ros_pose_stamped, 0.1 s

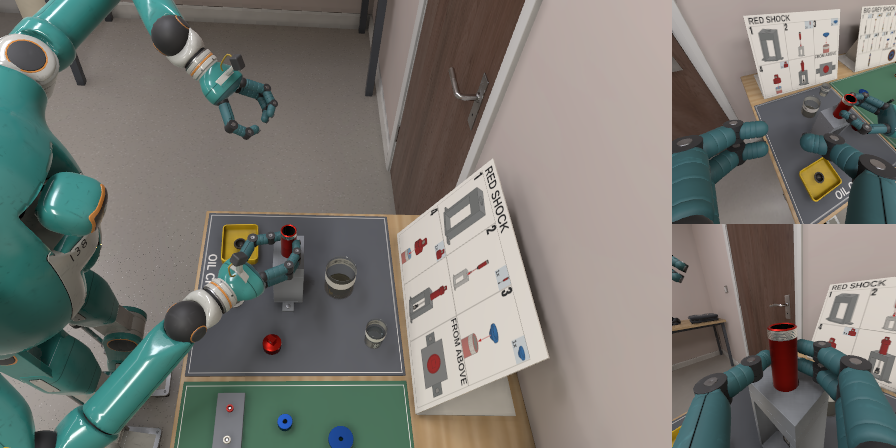R 517 -5 163, 69 73 0, 73 -69 0, 23, tips 0 -20 145, 12 20 146, -12 20 146. L 466 198 275, 74 -36 -57, -43 -90 0, 30, tips 0 24 129, 12 -23 130, -12 -23 131. Base. Camera 543 -592 972, 7 62 -78, 100 -2 7
right_pose: {position: {x: 0.5165, y: -0.0053, z: 0.1630}, orientation: {x: -0.650, y: -0.280, z: -0.648, w: 0.281}}
right_gripper: {position: 0.0229}
right_thumb: {thumb_x: 0.0000, thumb_y: -0.0203, thumb_z: 0.1448}
right_index: {index_x: 0.0115, index_y: 0.0197, index_z: 0.1461}
right_middle: {middle_x: -0.0115, middle_y: 0.0197, middle_z: 0.1459}
left_pose: {position: {x: 0.4661, y: 0.1984, z: 0.2746}, orientation: {x: 0.865, y: -0.198, z: 0.449, w: 0.104}}
left_gripper: {position: 0.0302}
left_thumb: {thumb_x: 0.0000, thumb_y: 0.0243, thumb_z: 0.1292}
left_index: {index_x: 0.0115, index_y: -0.0231, index_z: 0.1303}
left_middle: {middle_x: -0.0115, middle_y: -0.0229, middle_z: 0.1310}
base: {forward: 0.0000, left: 0.0000, turn_left: 0.000}

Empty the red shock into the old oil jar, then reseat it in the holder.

right_pose: {position: {x: 0.5166, y: -0.0050, z: 0.1630}, orientation: {x: -0.650, y: -0.280, z: -0.648, w: 0.281}}
right_gripper: {position: 0.0103}
right_thumb: {thumb_x: 0.0000, thumb_y: -0.0213, thumb_z: 0.1448}
right_index: {index_x: 0.0115, index_y: 0.0207, index_z: 0.1461}
right_middle: {middle_x: -0.0115, middle_y: 0.0207, middle_z: 0.1459}
left_pose: {position: {x: 0.4661, y: 0.1985, z: 0.2746}, orientation: {x: 0.865, y: -0.198, z: 0.449, w: 0.104}}
left_gripper: {position: 0.0306}
left_thumb: {thumb_x: 0.0000, thumb_y: 0.0246, thumb_z: 0.1289}
left_index: {index_x: 0.0115, index_y: -0.0232, index_z: 0.1302}
left_middle: {middle_x: -0.0115, middle_y: -0.0229, middle_z: 0.1309}
base: {forward: -0.0002, left: 0.0001, turn_left: 0.000}
